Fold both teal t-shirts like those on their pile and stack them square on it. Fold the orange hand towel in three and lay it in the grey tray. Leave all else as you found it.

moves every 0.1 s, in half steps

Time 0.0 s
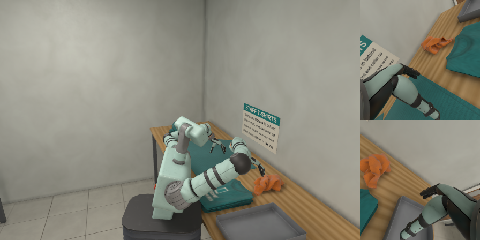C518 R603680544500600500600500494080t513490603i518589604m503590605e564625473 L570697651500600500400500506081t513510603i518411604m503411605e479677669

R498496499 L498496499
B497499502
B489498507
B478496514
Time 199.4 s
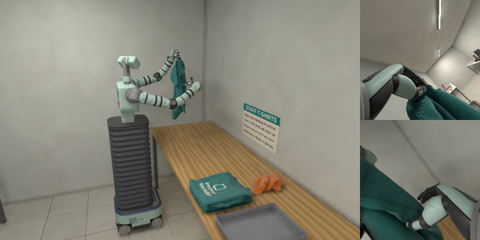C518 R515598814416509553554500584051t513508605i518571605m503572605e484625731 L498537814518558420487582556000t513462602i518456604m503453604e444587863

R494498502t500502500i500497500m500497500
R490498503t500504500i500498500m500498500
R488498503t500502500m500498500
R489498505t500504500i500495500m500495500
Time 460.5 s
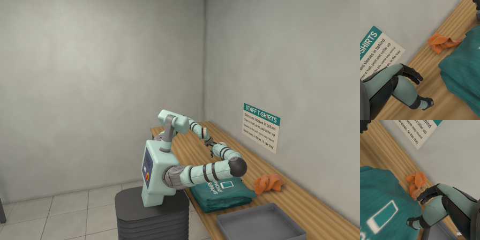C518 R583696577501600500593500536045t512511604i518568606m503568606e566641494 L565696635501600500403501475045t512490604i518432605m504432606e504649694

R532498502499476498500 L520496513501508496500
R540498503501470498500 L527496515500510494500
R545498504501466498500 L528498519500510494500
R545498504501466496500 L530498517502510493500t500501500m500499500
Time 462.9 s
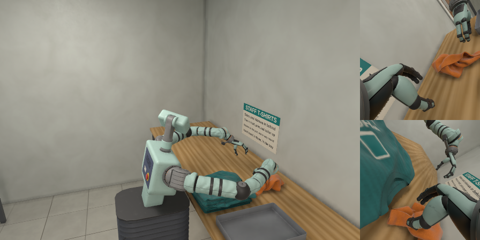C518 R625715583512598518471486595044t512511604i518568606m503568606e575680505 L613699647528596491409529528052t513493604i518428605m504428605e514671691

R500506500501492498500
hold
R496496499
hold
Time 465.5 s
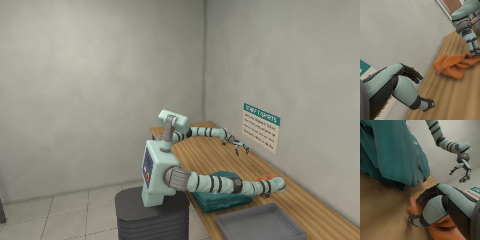C518 R628738583500595532449472582033t513516605i518562605m503562605e574690532 L615699647529595490409531528052t513493604i518428605m504428605e515672691

Rt500508499i500495499m500498500
R490494501t501515497i500491498m500496499
Rt501514497i500491499m500496499
Rt500498501i500501501m500499501
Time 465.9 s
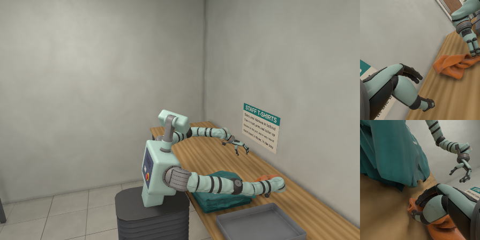C518 R628738583500595532449472582014t514530602i518553604m503559604e574690531 L615699647529595490409531528052t513493604i518428605m504428605e515672691

R491494498t499495502i500500501m500497501
R490494501i500501501m500497501
Rt500503499i500497499m500499499
Rt501514496i500491498m500496499
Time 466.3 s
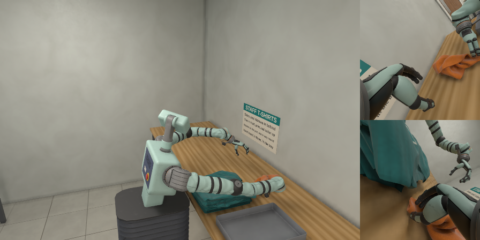C518 R628738584500595532449472582017t513526604i518554605m503557605e574691530 L615699647529595490409531528052t513493604i518428605m504428605e515672691

R491494498t500503500i500497500m500495500
Ri500499501m500496501
R492496500t499497502i500500501m500496500
R490496501t500501500i500499500m500499500
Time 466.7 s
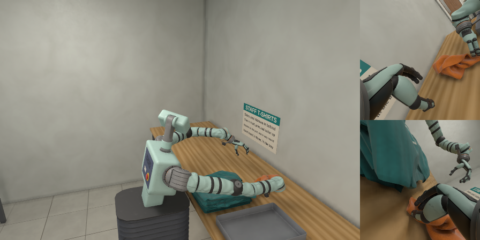C518 R628737584500595532449472582010t513528604i518551605m503552605e574691529 L615699647529595490409531528052t513493604i518428605m504428605e515672691

Rt501511497i500493498m500496499
R492494500t502519493i499488496m500494498
Rt502519492i499487495m500493497
Rm500494498
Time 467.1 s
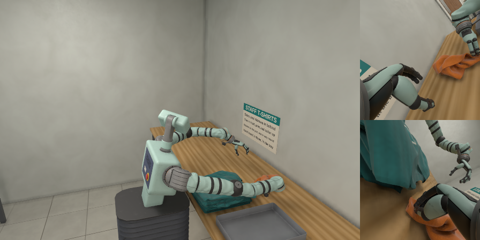C518 R627737585500595532449472582000t512540601i517545604m503546603e574692529 L615699647529595490409531528052t513493604i518428605m504428605e515672691

R492496500t502512495i499490496
hold
Ri500489496m500497499
Rt503512494i500488495
Rm501496499
Rt503512494i499488495
Rt501493504i501501501m500501502
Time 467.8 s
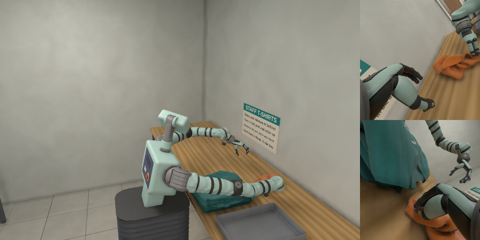C518 R627737585500595532449472582000t512540601i516545604m504544604e574692529 L615699647529595490409531528052t513493604i518428605m504428605e515672691

Rt501496503i501498501m500498501
Rt501498503i501497501m500497501
Rt501502501i500495500m500496500
Rt501504500i500494498m500495500
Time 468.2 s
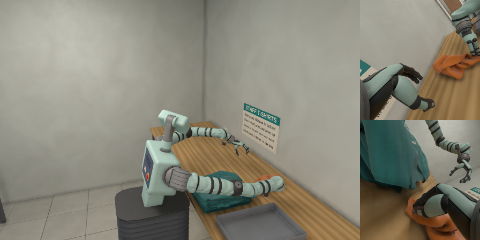C518 R627737585500595532449472582000t512536604i518545606m504543605e574692529 L615699647529595490409531528052t513493604i518428605m504428605e515672691

R493494496499502498500t500496500i500504500m500504500
R491492496499502496500
R491490496498504494500i500503499
R493488496498506492500t500495500i500503500m500505500
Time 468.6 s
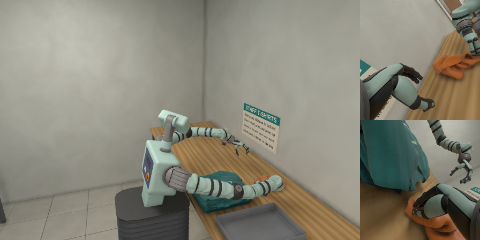C518 R627737585503595531450475583001t512533605i518547606m504546606e574695523 L615699647529595490409531528052t513493604i518428605m504428605e515672691

R493488496497506490500i500503500
R493490498497506490500t500495500i500505500m500505500
R493492498495506491500
R493494496495506489500t500494500i500506500m500506500
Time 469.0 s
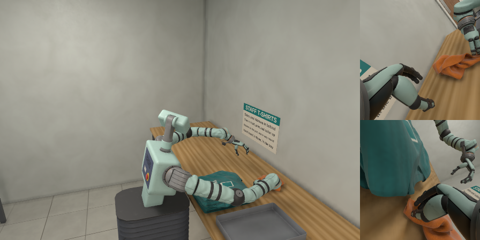C518 R626735584512595528453481586010t512528605i518551605m504551605e573697515 L615699647529595490409531528052t513493604i518428605m504428605e515672691

R495496495495504489500t501496500i500503500m500503500
R495496495495502491500t501492500i500507500m500508500
R495498495493502491500t500497500i500503500m500503500
R497498497493504491500t500493500i500507500m500507500
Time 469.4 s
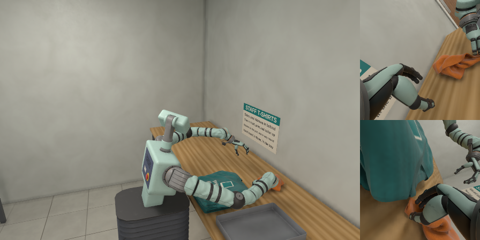C518 R626735583520595523454489588023t513522605i518557605m504558606e572698510 L615699647529595490409531528052t513493604i518428605m504428605e515672691

R498502499t500493500i500507500m500507500
R498506499498500499500
R498508499
R498508499
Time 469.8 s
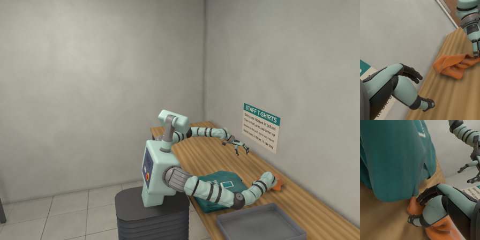C518 R626737583522595520454492589036t513515605i518564605m504564606e572698510 L615699647529595490409531528052t513493604i518428605m504428605e515672691

R496506499
R496504499
R498502499
hold
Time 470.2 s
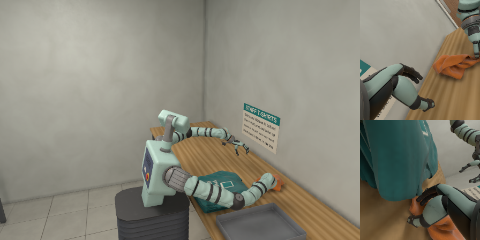C518 R626738583522595521454492589037t513515605i518564605m504564606e572699510 L615699647529595490409531528052t513493604i518428605m504428605e515672691

hold
Ri499500500
hold
R498500499m500499500
Rm500499499
Rt500502500i500498500m500497500
R498498501t500506499i500497500m500498500
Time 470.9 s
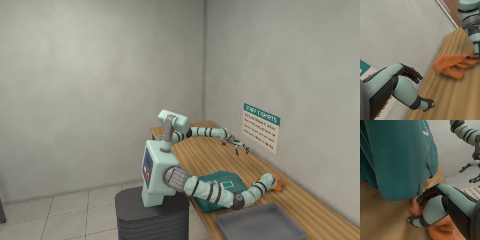C518 R626739583522595521454491589036t513515605i517564605m504564605e572699510 L614699647529595490409531528052t513493604i518428605m504428605e515672690

R499500502t500503500i501498500
Rt500504500i500498500
Rt501510498i500493499m500496499
R498500501t500502500i500499500m500499500
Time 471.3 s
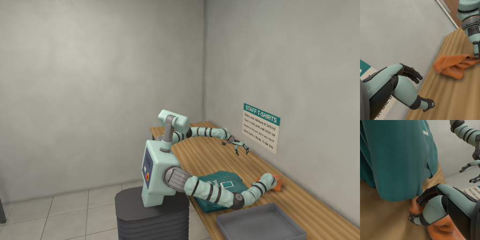C518 R626739583522595521454491588028t513521604i517561605m504561605e572699511 L614699647529595490409531528052t513493604i518428605m504428605e515672690

Rt500507498i500494499m500497499
R498500499t499497501i500499501m500499501
R498500499t500502500i500498500m500499500
Rt501509498i500493499m500497500
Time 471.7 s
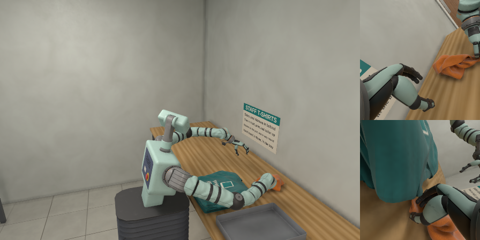C518 R626739584522595521454491588022t513524604i517558605m504559605e572699511 L614699647529595490409531528052t513493604i518428605m504428605e515672690

R500502500t501516495i500490497m500495498
Rt501510497i500493498m500496499
R499502498t500502500i500497500m500498500
Rt500496502i500501501m500500501
Rt499495502
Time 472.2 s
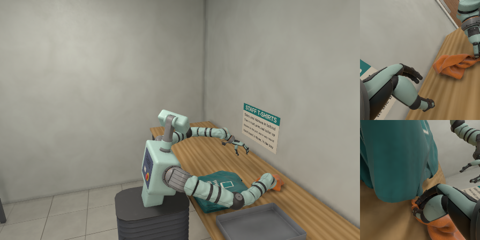C518 R626739584522595521454491588008t513533602i517553604m504555604e572699511 L614699647529595490409531528052t513493604i518428605m504428605e515672690

hold
R498502499t500499500i501500500m500499500
R498502501t500504499i500497500m500498500
R498502501t501510497i500494498m500496499
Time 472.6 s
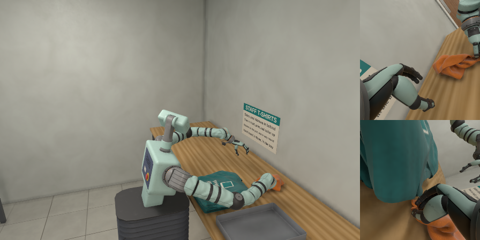C518 R626739584522595521454491588010t513531603i517552604m504554604e572699511 L614699647529595490409531528052t513493604i518428605m504428605e515672690

Rt502516494i500490497m500494498
R498502499t502515494i500490496m500494498
Ri500490497
R498502499
R498502501t501513495i500490497m500496499
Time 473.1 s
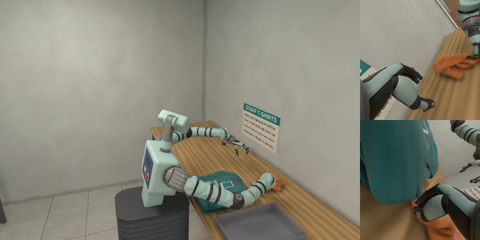C518 R626739585522595521454491589001t514536602i517549604m503551604e572700511 L614699647529595490409531528052t513493604i518428605m504428605e515672690

R496502501t501513494i500489496m500495499
Rt501514494
R498502501m500495498
Rt501515493i499489496
hold
R498504501m501495498
hold
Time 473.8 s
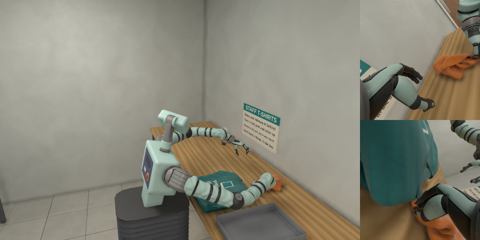C518 R625739585522595521454491589001t514536602i517549604m504550604e572700512 L614699647529595490409531529052t513493604i518428605m504428605e515672690

hold
hold
R500494500502502501500
R502482501503502503500
R507468504504502505500
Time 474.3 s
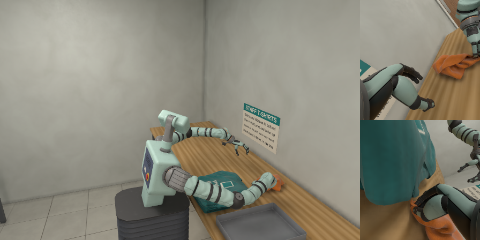C518 R626737585520595522455489589001t514536602i517549604m504550604e572699512 L615699647529595490409531528052t513493604i518428605m504428605e515672690

R510456506504504505500m500495498
R508454506504506505500
R507454509504508505500
R507454509502508506500
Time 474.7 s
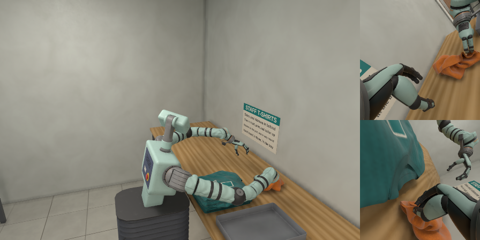C518 R628727587517596523460485591001t514536602i517549604m504550604e574694514 L614699647529595490409531528052t513493604i518428605m504428605e515672691

R507454509502510506500
R507456510501512504500i500488495
R506456513501512504500
R503466510501510504500
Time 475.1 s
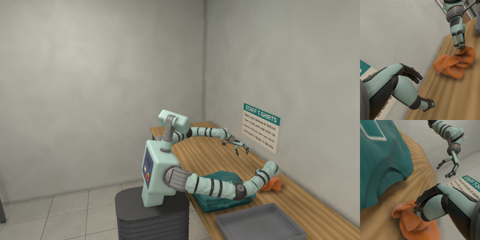C518 R630718590515596523469483593001t514536602i518549604m504550604e575689516 L615699647529595490409531528052t513493604i518428605m504428605e515672691

R500478506501508502500
R499486502
hold
hold
hold
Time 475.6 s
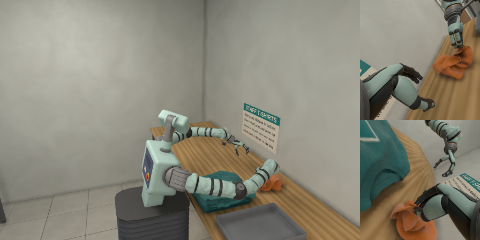C518 R631717591515596522471483594001t514536602i518549604m504550604e575688517 L615699647529595490409531528052t513493604i518428605m504428605e515672691

R501486502502502499500
R504472505504504499500
R505456509504508499500
R507446510506510500500
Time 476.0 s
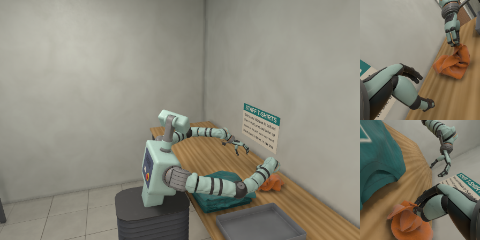C518 R632711592516596524475481595001t514536602i518549604m504550604e576686517 L615699647529595490409531528052t513493604i518428605m504428605e515672691

R508442512506510498500
R508442512506510498500
R508440512508510500500
R506440513508510500500
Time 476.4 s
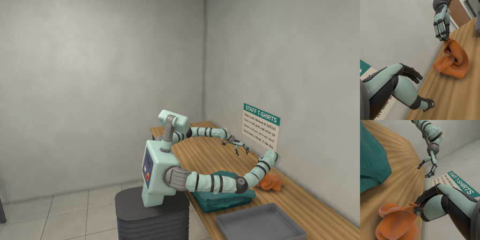C518 R634699595518594527482476595001t513536602i518549604m504550604e577680519 L615699647529595490409531528052t513493604i518428605m504428605e515672691

R505440511506510498500
R503440510506510498500i499488496
R501440510506508500500e502464514
R501440510506508500500
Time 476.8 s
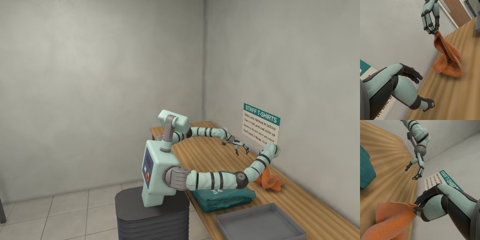C518 R636686598521593530489472595001t513536602i518549604m504550604e577673521 L615699647529595490409531528052t513493604i518428605m504428605e515672691

R501438510506508500500t502516493m500494498
R501438510508508500500
R501440512508508500500
R501440510506506500500i498488495
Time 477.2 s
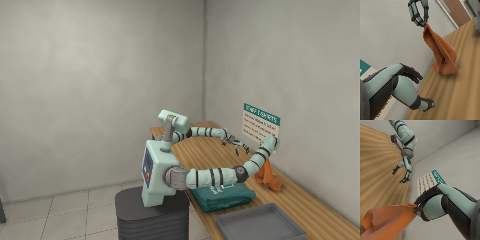C518 R637673601522592534495467594001t513536602i519549605m504550605e577666523 L615699647529595490409531528052t513493604i518428605m504428605e515672691

R499440511506506498500t502517493i498487495m500493497
R499440511506508498500 L498496499
R498440509508508500500
R498440509508506500500t503517492i500486494
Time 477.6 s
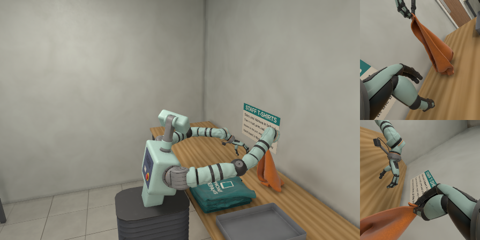C518 R638660604524590537499462593000t512536603i517549605m503550605e576659527 L615699647529595490409531528052t513493604i518428605m504428605e515672691

R498440509506506498500m500493497
R496438509506508498500
R494438510508506498500
R494440508508506498500t503518492
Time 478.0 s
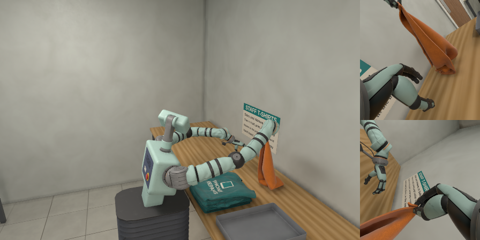C518 R638647606526588540503457590000t512536603i517548605m503547604e573650533 L615699647529595490409531528052t513493604i518428605m504428605e515672691

R493440506506506500500m501495498
R493442506506506500500
R493456506506504498500
R490472503t503518491i500486494e470460542
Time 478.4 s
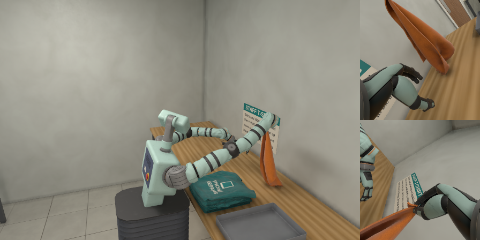C518 R638635609527586544507453588000t513536603i517548605m504547604e567639542 L615699647529595490409531528052t513493604i518428605m504428605e515672690

R489486499e483480521
R493496496500502500500
Rm500495498
hold
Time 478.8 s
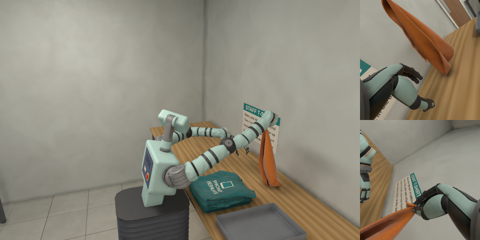C518 R638634609527586544507453588000t514536603i519548605m504546604e565636544 L615699647529595490409531528052t513493604i518428605m504428605e515671690

hold
hold
R490496494m500498499
hold
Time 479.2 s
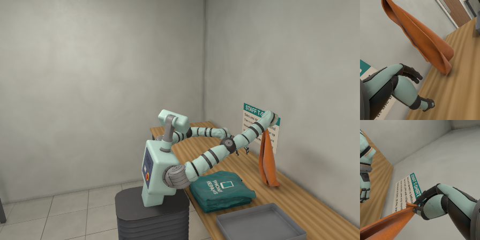C518 R638633609527586544507453588000t514537603i519548605m504542602e565636544 L615699647529595490409531528052t513493604i518428605m504428605e515671690

R492498494
hold
hold
hold
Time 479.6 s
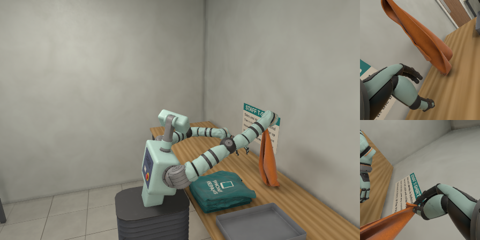C518 R638633609528586544507453588000t514537603i519548605m504542602e565636544 L615699647529595490409531528052t513493604i518428605m504428605e515671690

hold
hold
hold
hold
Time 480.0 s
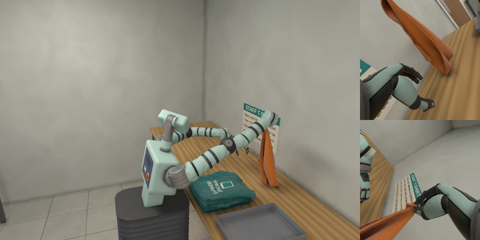C518 R638633609528586544507453588000t514537603i519548605m504542602e565636544 L615699647529595490409531528052t513493604i518428605m504428605e515671690

hold
hold
hold
hold
L499496496499496502500
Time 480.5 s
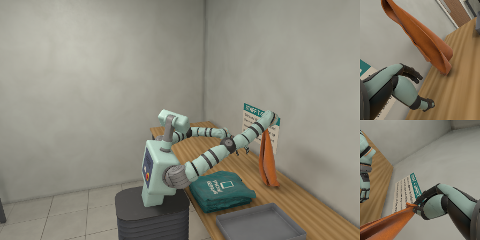C518 R638633609528586544507453588000t514537603i519548605m504542602e565636544 L615699647529595490409531528052t513493604i518428605m504428605e515671690

L500494494495490504500i500501500m500501500
L502492491489484505500
L501492489485480506500t500499500
L501492487485478506500i500501500
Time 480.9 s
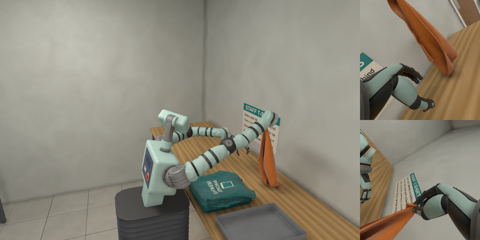C518 R638633609528586544507453588000t514537603i519548605m504542602e565636544 L615698645527595486406529516051t513493604i518429605m504429606e516671689

L503492487485478506500
L503492489485478504500t500495500i500503500m500502500
L503492489484478502500t500499500i500501500m500501500
L503494487484478502500t500495500i500503500m500502500
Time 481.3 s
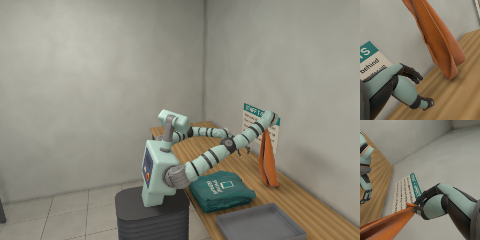C518 R638633609528586544507453588000t514537603i519548605m504542602e565636544 L616697643526594479404526496047t513490604i518431605m504430606e518670688

L503494487484478502500t500499500i500501500m500501500
L505494486484478500500t499500500e512498490
L505494486484476500500t500501500m500501500
L503494487483476498500
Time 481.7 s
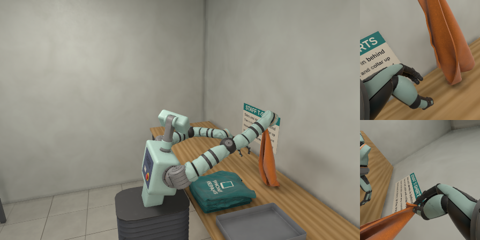C518 R638633609528586544507453588000t514537603i519548605m504542602e565636544 L618696640529592472405524478045t513489605i518432605m504431606e519670686

L503496487483478498500t500499500i500501500
L502498485483478498500m500501500
L504496484484476496500t500499500
L504496484484476494500t500496500i500503500m500502500
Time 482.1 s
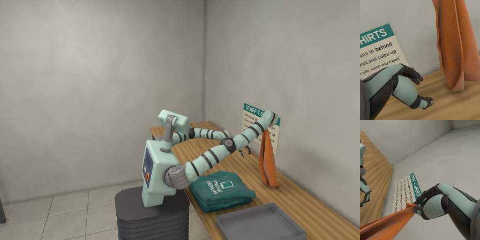C518 R638633609528586544507453588000t514537603i519548605m504542602e565636544 L619696637537586466413520456043t513488605i518433605m504432606e521672685

L502498485484478494500t499500500i500501500m500501500
L503498487484476494500t500496500i500503500m500502500
L502498485483476492500t500499500i500501500
L502500483485478492500t501500500
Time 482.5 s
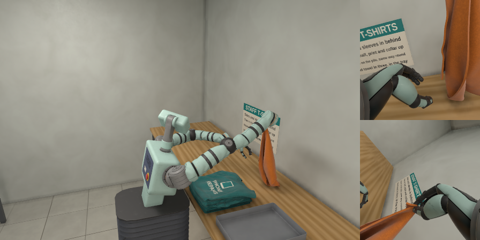C518 R638633609528586544507453588000t514537603i519548605m504542602e565636544 L621696634548580463423517438039t513486605i518435605m504434606e523675682

L504500484485478492500t500501500m500501500
L504498484485476490500
L503498482486476487500t500499500i500501500
L505498482487476489500t500499500m500501500
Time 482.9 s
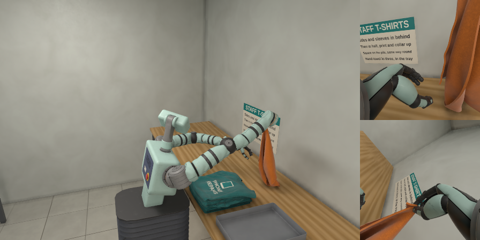C518 R638633609528586544507453588000t514537603i519548605m504542602e565636544 L623696631560571464437515424039t513486605i518435605m504435606e526679678

L507500479487476489500e522516467
L510500476488474487500
L514498477489474489500e526532451
L530500479489476491500e527538441
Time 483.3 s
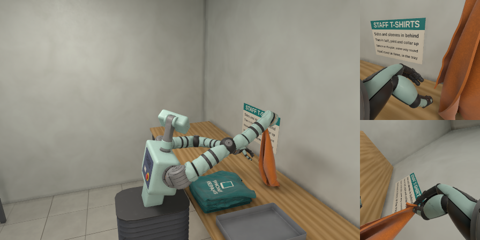C518 R638633609528586544507453588000t514537603i519548605m504542602e565636544 L626696626572562470454511412037t513486605i518436605m504436606e531684670

L543500484491480490500e527532434
L551500490494486493500e526524435
L555500495e522514438
L543498498
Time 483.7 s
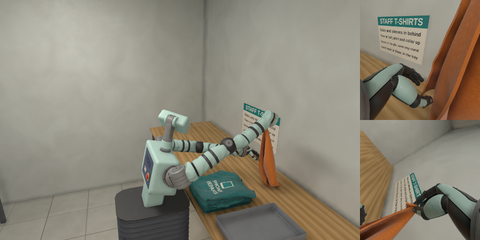C518 R638633608528586544507453588000t514537603i519548605m504542602e565636544 L636697624578558475464508407037t513486605i518436605m504436606e536689656

L527496501
L513494501
hold
hold
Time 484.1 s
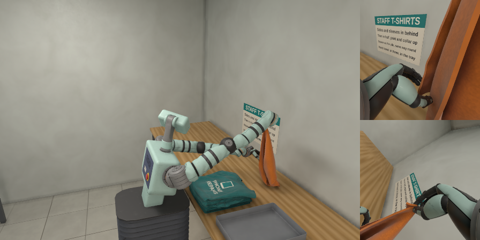C518 R638633608528586544507453588000t514537603i519548605m504542602e565636544 L642697624578558475464509407037t513486605i518436605m504436606e538688653

hold
hold
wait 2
Lt500499500i500501500m500501500
Lt500493499i500505499m500503499
